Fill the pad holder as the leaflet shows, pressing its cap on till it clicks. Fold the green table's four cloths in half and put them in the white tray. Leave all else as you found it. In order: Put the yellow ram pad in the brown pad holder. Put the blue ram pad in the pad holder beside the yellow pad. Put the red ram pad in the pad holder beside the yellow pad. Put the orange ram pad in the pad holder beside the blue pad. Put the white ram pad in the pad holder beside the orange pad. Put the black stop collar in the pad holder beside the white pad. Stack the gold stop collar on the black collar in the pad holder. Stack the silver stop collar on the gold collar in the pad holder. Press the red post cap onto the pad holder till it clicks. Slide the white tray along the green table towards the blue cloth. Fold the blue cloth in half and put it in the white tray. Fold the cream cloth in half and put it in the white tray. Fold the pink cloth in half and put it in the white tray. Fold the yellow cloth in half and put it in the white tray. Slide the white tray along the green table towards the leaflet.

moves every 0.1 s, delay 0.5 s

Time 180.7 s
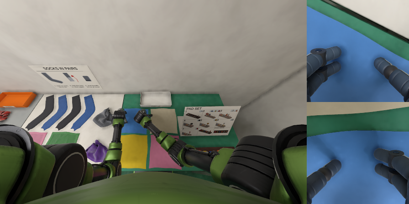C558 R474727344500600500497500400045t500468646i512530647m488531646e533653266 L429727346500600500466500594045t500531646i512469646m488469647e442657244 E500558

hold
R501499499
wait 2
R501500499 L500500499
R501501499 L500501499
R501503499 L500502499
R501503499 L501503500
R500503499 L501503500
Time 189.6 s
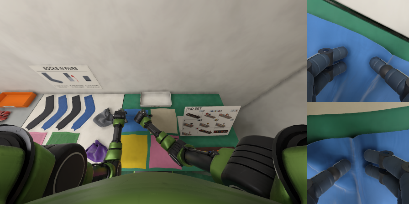C558 R474729344500600500497500400019t500481644i512517645m488517645e532653267 L430728346500600500466500594031t500525646i512477647m488477647e442657245 E500558

R501501498t500504499i500497499m500497499 L501501499i500491503m500492503
Rt500508497i500494498m500494498 L501502499m500495502
Rt500511497i500492498m500492498 Lt500505502i500495502
R501501499t500508498 L501501499t500506502i500494502m500495502
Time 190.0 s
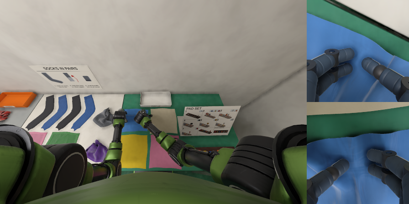C558 R474729344500600500497500400025t500479645i512521646m488521646e532653267 L430729346500600500466500594006t500512642i512489644m488488644e442657245 E500558

Rt500503500i500497500m500497500 Lt500507502i500493502m500494502
Rt500492503i500505502m500505502 Lt500507502i500493502m500494502
R501501500t500487503i500511502m500511502 Lt500510502i500490502m500491502
Ri500512502m500512502 Lt500510502m500490502
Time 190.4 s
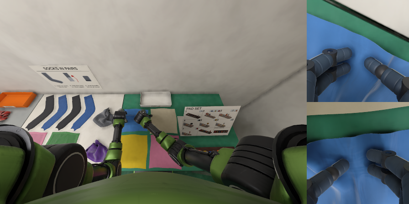C558 R474729344500600499497499400020t500481644i512519646m488519646e532653267 L430729346500600500466500594017t500517644i512484645m488483645e442657245 E500558

Rt500490502i500511502m500511502 L500501498t500509501i500491501
Lm500492501
R501502498t500489501i500511501m500511501 Lt500509500i500491500m500490500
Rt500489501i500511501m500511501
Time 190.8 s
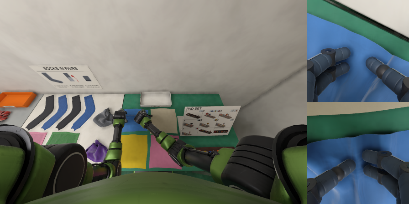C558 R474729344500600499497499400011t500487643i512515645m488515645e532653267 L430729346500600500466500594022t500520645i512481646m488481646e442657245 E500558

R501501498t500489501i500510501m500510501 Lm500492500
Ri500507501 Lt500501500i500498500m500498500
Rt500503500i500498500m500498500 L501501499t500491498i500508499m500508499
Rt500514497i500489498m500489498 Lt500481494i500516496m500517496
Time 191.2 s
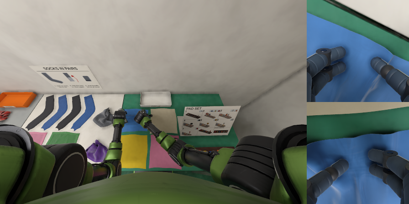C558 R474729344500600500497500400027t500478645i512522646m488523646e532653267 L430728346500600500466500594035t500527646i512474647m488476647e441657245 E500558

Rt500524492i500481495m500481495 Lt500473489i500523493m500523493
Rt500526489i500479493m500479493 Lt500481493i500517495m500517495
R500501499t500514495i500487497m500487497 Lt500514506i500490504m500489504
Rt500482507i500512504m500512504
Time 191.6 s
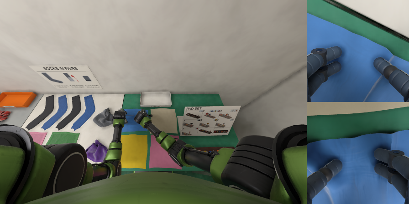C558 R474728344500600500497500400044t500469645i512530647m488531647e532653267 L430728346500600500466500594043t500530645i512470646m488470647e442657245 E500558

R501501499 L501500499i500486504m500486504
R501501499t500481506 L501502499t500508501i500492501m500493501
Rt500489502i500509502m500509502 Lt500506501m500495501
Rt500491502i500507502m500507502 L500502499t500506501i500495501m500495501
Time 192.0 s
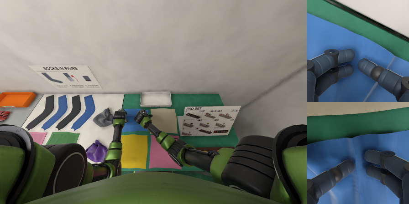C558 R474729344500600499497499400006t500491639i512514642m488514642e532653267 L430729346500600500466500594000t500506637i512490641m488490641e442657245 E500558

Rt500491502i500508502m500507502 Li500495501m500495501
R501502499t500492502m500507502 L500501499t500506501i500495501m500494501
Rt500488501i500511501m500511501 Lt500509501i500492501m500491501
R501502498t500487501i500512501m500512501 Lt500509501i500492501m500491501
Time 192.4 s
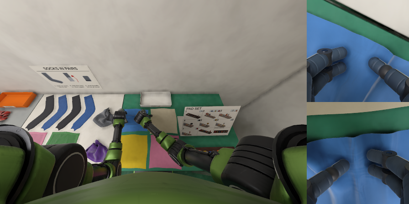C558 R474729344500600500497500400025t500479644i512521645m488522645e532653267 L430729346500600500466500594030t500524645i512477646m488477646e442657245 E500558

Rt500489501m500511501 Lt500509501i500493501m500492501
R501501498t500491501i500509501m500510501 Lt500508501i500493501m500493501
Rt500491501i500509501m500510501 L501501498t500510500i500492500m500491500
Li500492500
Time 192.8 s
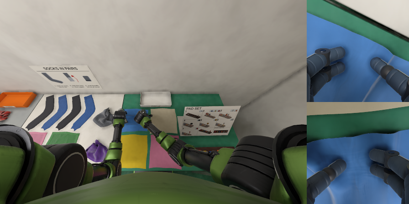C558 R474729344500600500497500400031t500475645i512524646m488524646e532653267 L430729346500600500466500594034t500526645i512474646m488475646e441657245 E500558

Rt500504499i500498499m500497499 L500500499
Rt500516497i500489498m500489498 Lt500502500i500498500m500498500
Rt500526493i500481496m500480496 L500500500t500492499i500507499m500507499
Rt500529490i500478494m500477494 Lt500482496i500515498m500515498
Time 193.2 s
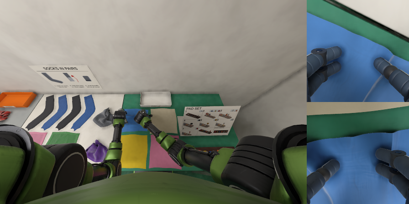C558 R474728344500600500497500400051t500465646i512533647m488533647e532653267 L430729346500600500466500594044t500531645i512470647m488469647e441657245 E500558

Rt500517495i500485497m500484497 Lt500474492i500522495m500522495
Rt500482505i500513503m500514503 L501500499t500480494i500517497m500517497
Rt500476508 Lt500514504i500491502m500491502
hold
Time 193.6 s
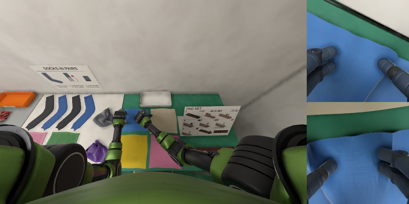C558 R474728344500600500497500400049t500466645i512532646m488532646e532653267 L430729346500600500466500594055t500536645i512464646m488463646e442657245 E500558

Ri500509502m500510502 Li500486503
Rt500494501i500506501m500506501 Lt500508501i500493501
Rt500494501m500505501 Lt500505501i500495501m500497501
hold
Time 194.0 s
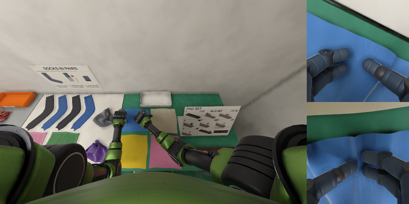C558 R474729344500600499497499400012t500487640i512516643m488515643e532653267 L430729346500600500466500594012t500512639i512483643m488483643e442657245 E500558

Rt500495501 Lt500504501i500496501
hold
Li500496500
Rt500495500m500503500 Lt500503500
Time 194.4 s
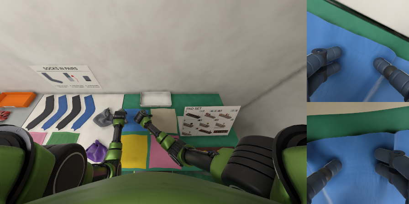C558 R474729344500600500497500400044t500469645i512531646m488531646e532653267 L430729346500600500466500594043t500530645i512471646m488469646e442657245 E500558

hold
Lm500498500
Ri500500501m500502500
Ri500499500 L500501498i500500501
Rm500501500 L500501495
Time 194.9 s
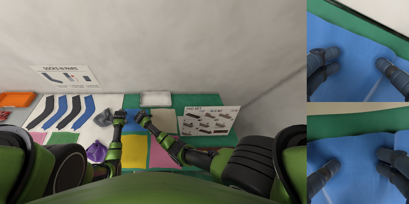C558 R474728344500600499497499400048t500468646i512533647m488533647e532653267 L430728346500600500466500594048t500533646i512467647m488469647e442657245 E500558

Rt500500501m500499500 L500500492
Ri500499500 L500501491t500501500
Rt500500501i500498500m500498500 L500501490i500498500
Rt500501500 L500501491t500499500m500501500
Ri500498500 L500501491t500498500
